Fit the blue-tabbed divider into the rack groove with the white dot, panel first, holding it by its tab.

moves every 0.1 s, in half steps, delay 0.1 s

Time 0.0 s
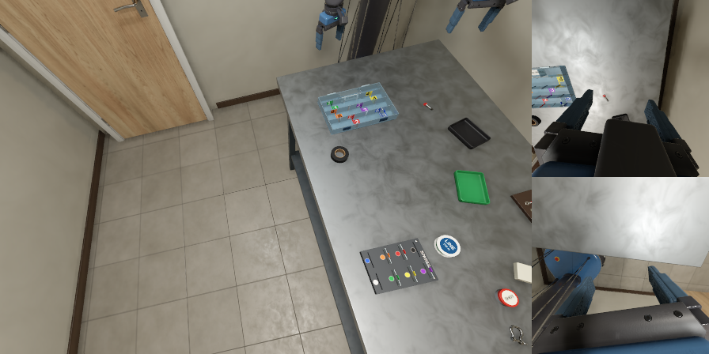C563 R553677495500600500413500451094e588643563 L661648454498600499600502495094e683615528

hold
B500499500
B500495500
B501491500
B502486501
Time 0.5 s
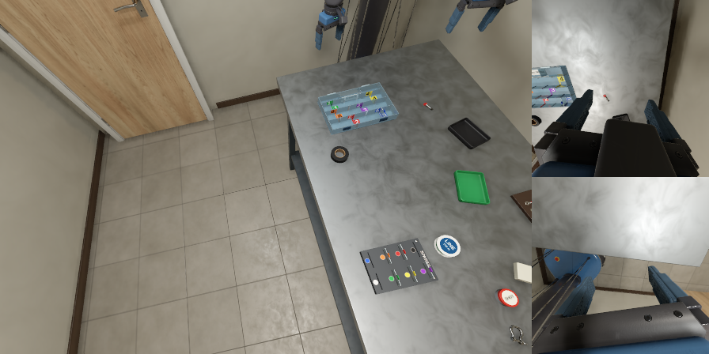C563 R552677495500600500413499451094e586643562 L660648454498600498600502495094e681615527

B502481501
R496502498 B502477501
B503473501
B504469502
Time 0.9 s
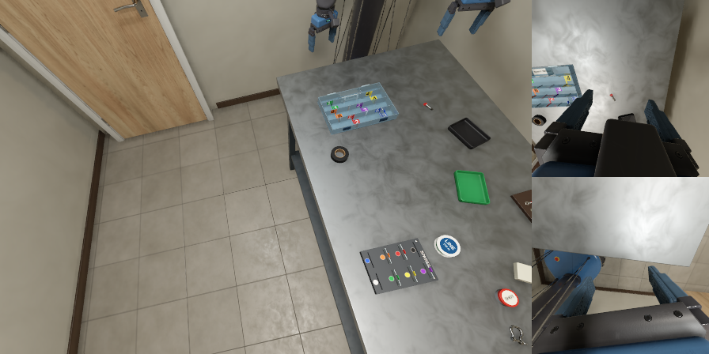C563 R542677492500600500413500451094e577643560 L650648451498600499600502495094e672615525

B504465502
B504461502
B504458502
B505454502
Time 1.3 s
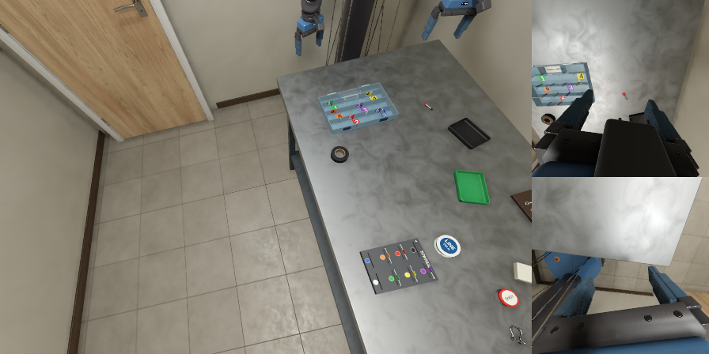C563 R526677487500600500413500450094e560643555 L635648447498600499600502496094e656615521

B505451502
B505448502
B505447502
B506444503
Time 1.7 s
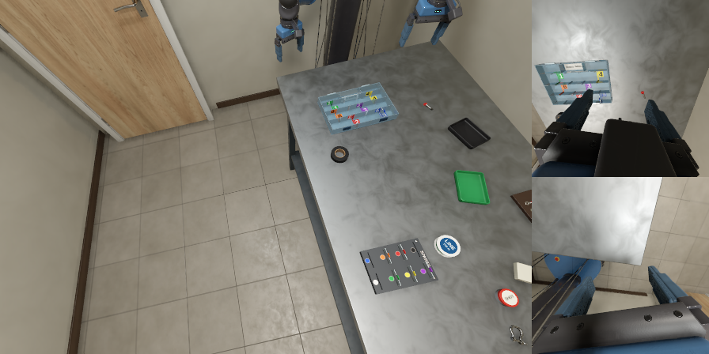C563 R502677480500600500414500449094e538643549 L610648441498600499600502497094e634615515

B506442503
B507440503
B507439503
B506438503
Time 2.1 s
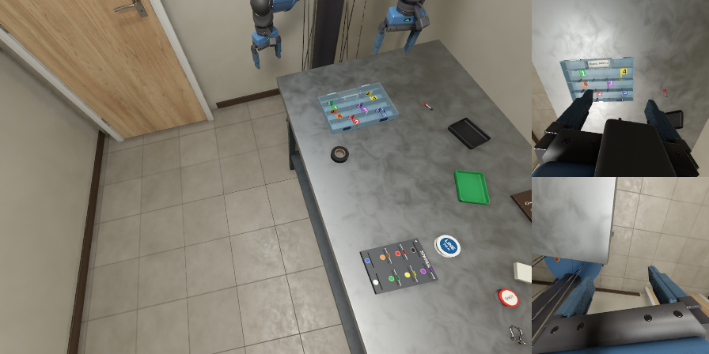C563 R480677472500600500414500449094e513643541 L589648434498600499600502498094e609615509

B506437503
B507437503
B507438503
B506438503
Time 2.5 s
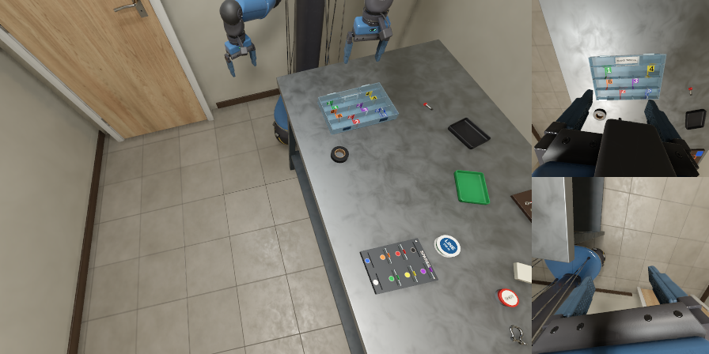C563 R451677463500600500415500448094e486643533 L560648426498600499600502499094e583615501

B506439503
B506440503
B506441502
B506443502
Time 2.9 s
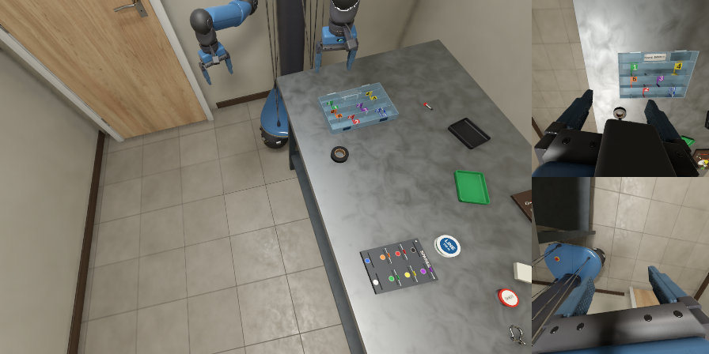C563 R429677456500600500415500447094e461643525 L538648420498600499600502499094e557615494

B506446503
B506448503
B506450502
B505454502
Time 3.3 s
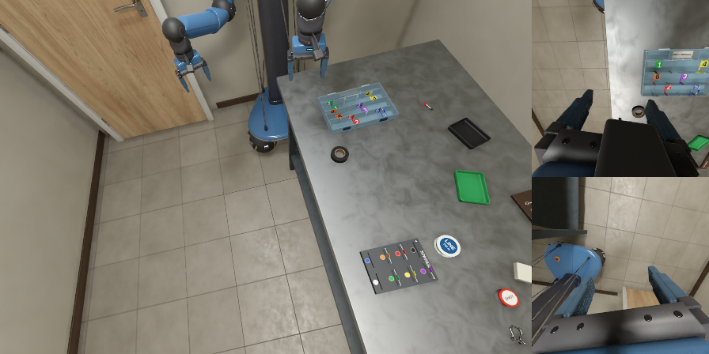C563 R405677447500600500416500446094e438643518 L514648412498600499600502500094e535615487

B504457502
B504460502
B504464502
B503468502
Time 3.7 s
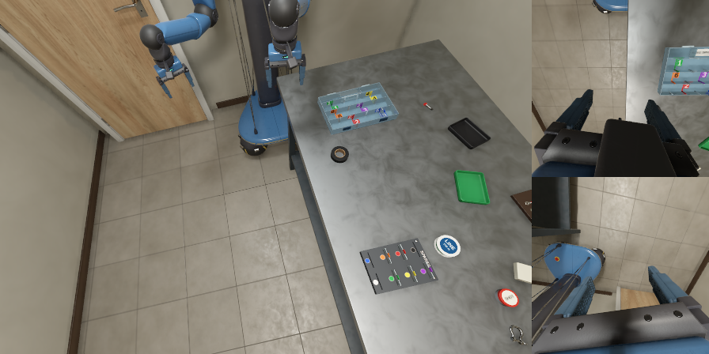C563 R390677442500600500416500446094e422643512 L500648408499600499600501501094e518615482

B503472501
B503476501
B502480501
B501485501
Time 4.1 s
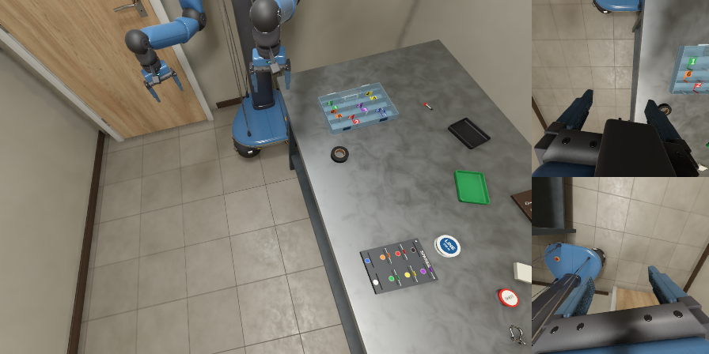C563 R380677438500600500416500446094e411643508 L490648404499600499600501501094e508615479

B501490500
L503498503 B501494500
hold
hold
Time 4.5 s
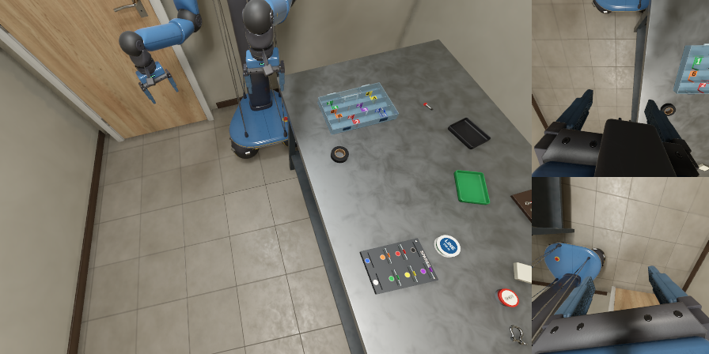C563 R377677437500600500416500446094e408643507 L488648403499600499600501501094e505615478

hold
hold
hold
hold
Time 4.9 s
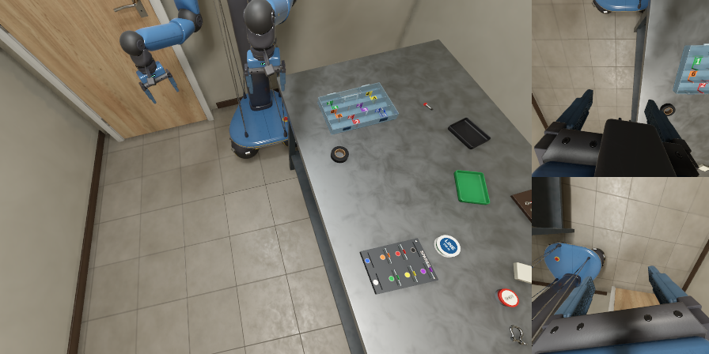C563 R378677437500600500416500446094e408643507 L488648404498600499600502501094e505615478

L522504500493482501492
L548510500488462502484
L573514502491444501500
L591518506495428502482
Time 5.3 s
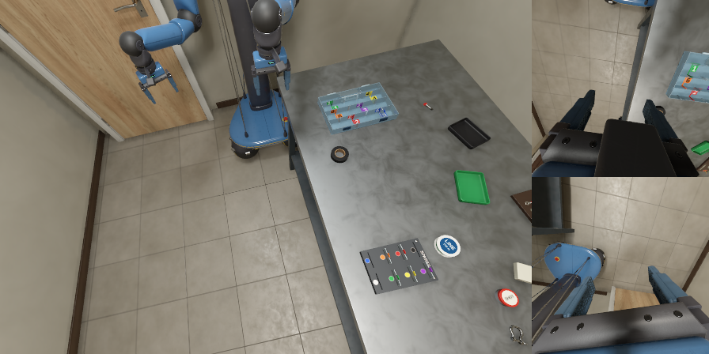C563 R378677437500600500416500446094e408643507 L497650404499600492596503527078e510620482

L601522508492420503500
L602522506490420504492
L598520504486420507500
L598520504485420509492
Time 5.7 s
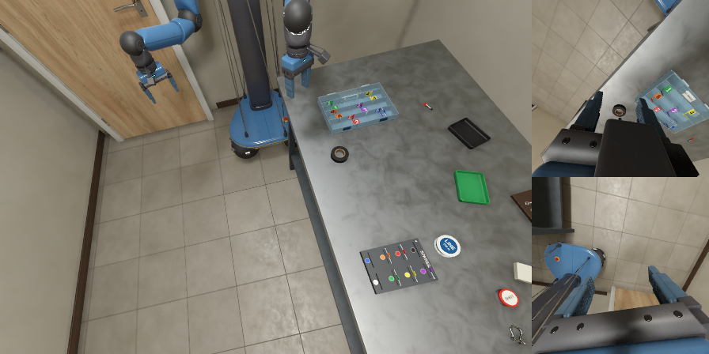C563 R378677437500600500416500446094e408643507 L520655405501599485562511578061e519626488

L600520505486420512500
L602520506486420512492
L602522504486420514500
L601522503482422516492
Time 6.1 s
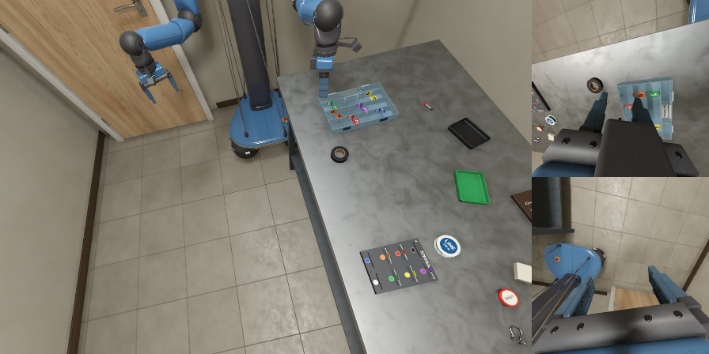C563 R378677437500600500416500446094e408643507 L542660406504597476504524597045e528629494

L598520504481422518500
L599520507483422519492
L600518505484424522500
L600520505483424525492
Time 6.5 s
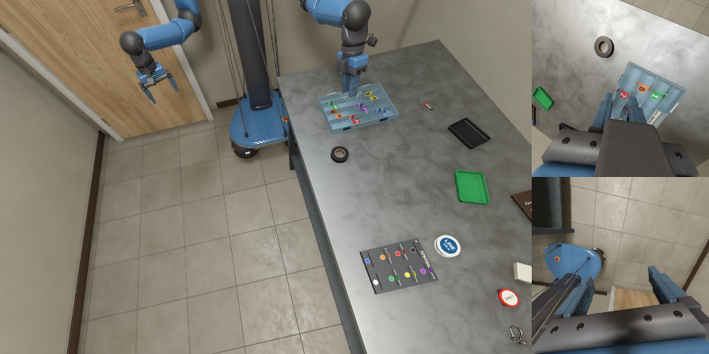C563 R378677437500600500416500446094e408643507 L567665406506594465439531573022e536631499

L600522505481424525500
L600526505480424526500
L596530503481426529500
L592536504481428531500
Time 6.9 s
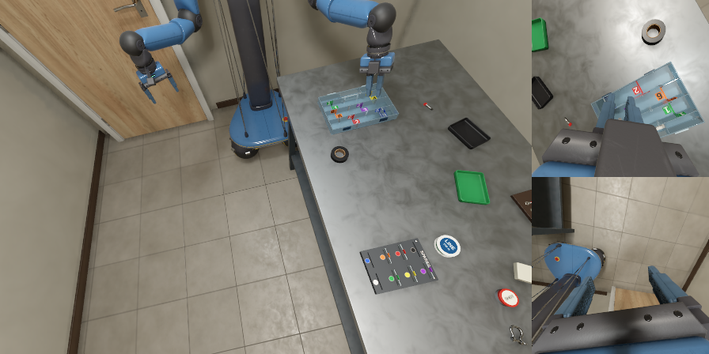C563 R378677437500600500416500446094e408643507 L589671407509590457405520522021e543630501

L576544504481434529500
L558548502483444525500
L534542501487458521500
L514532502492472514500
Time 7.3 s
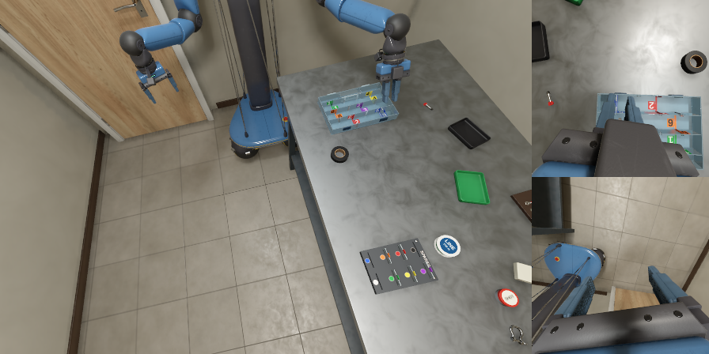C563 R378677437500600500416500446094e408643507 L600680408510586451401503485021e548629502

L504518502495486507500
L500506500
L498500499
hold
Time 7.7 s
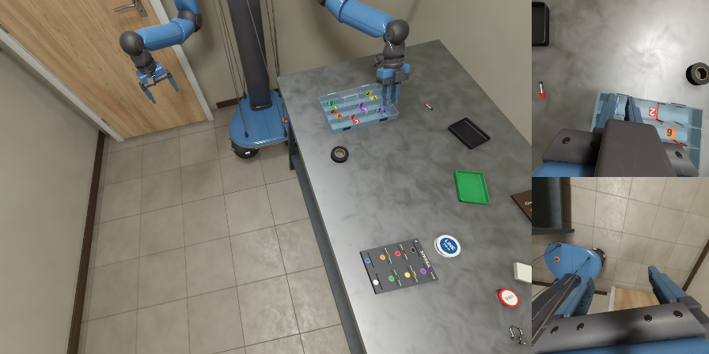C563 R378677437500600500416500446094e408643507 L601683408511586450402500479021e548630503

hold
hold
L501518503
L500536504
L500538504
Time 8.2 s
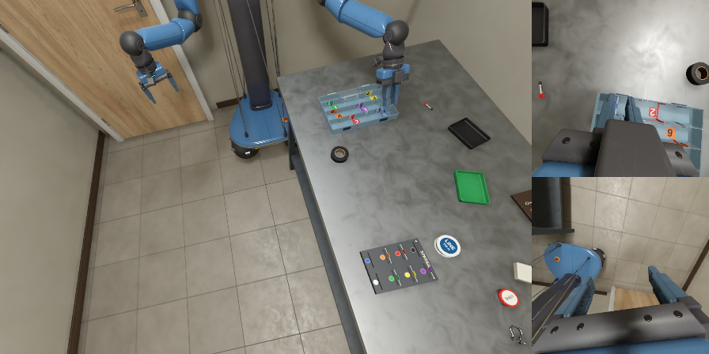C563 R378677437500600500416500446094e408643507 L601686408511586450402500479021e549630503

L501534503
L499528502
L499522502
hold
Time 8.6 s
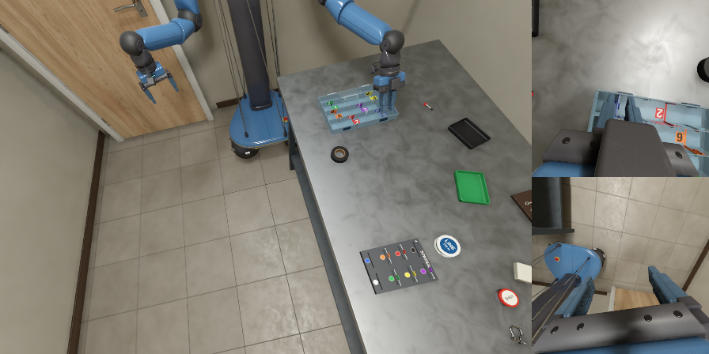C563 R378677437500600500416500446094e408643507 L601693409511586450402500479021e549629503

hold
L500500500500500500479
hold
hold
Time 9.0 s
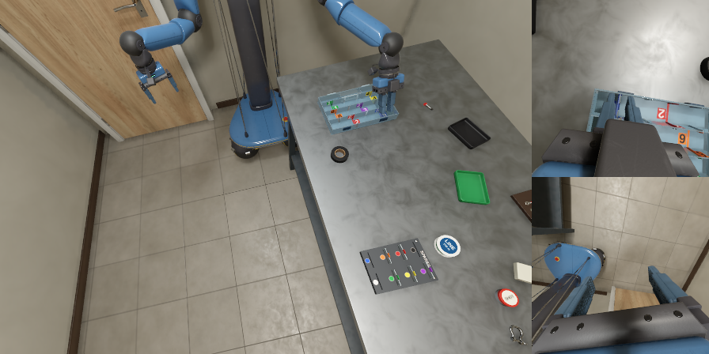C563 R378677437500600500416500446094e408643507 L601694409511586450402500479021e549629502

L500498500
hold
hold
hold
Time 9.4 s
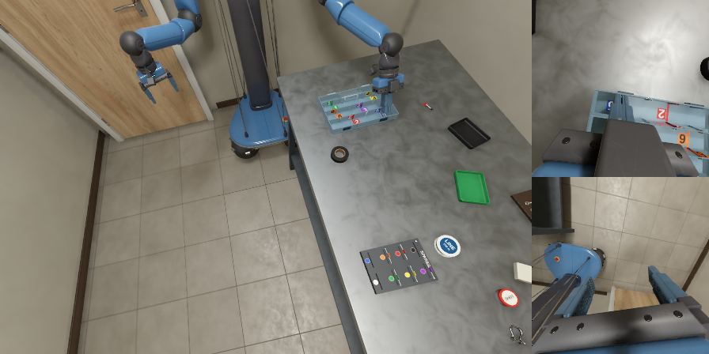C563 R378677437500600500416500446094e408643507 L601694408511586450402500479000e549629502

hold
L500484500
L500470500
L500462500
L499458502
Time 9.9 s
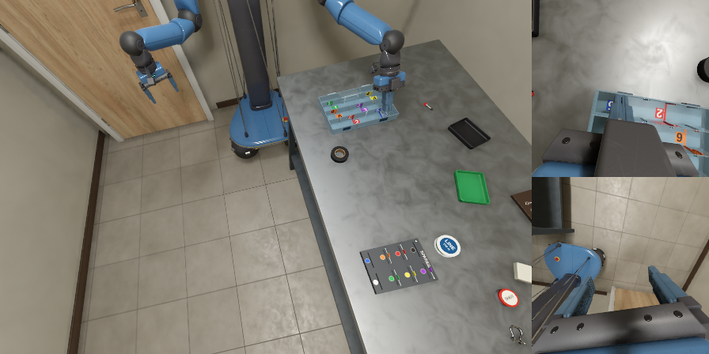C563 R378677437500600500416500446094e408643507 L601690408511586450402500479000e548630503

L499452502
L500450500
L500456500
L500464500
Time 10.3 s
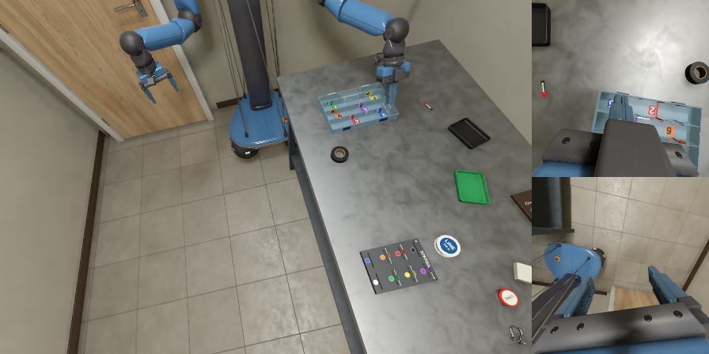C563 R378677437500600500416500446094e408643507 L601679409511586450402500479000e548630504

L500480500
hold
hold
hold
B501495500
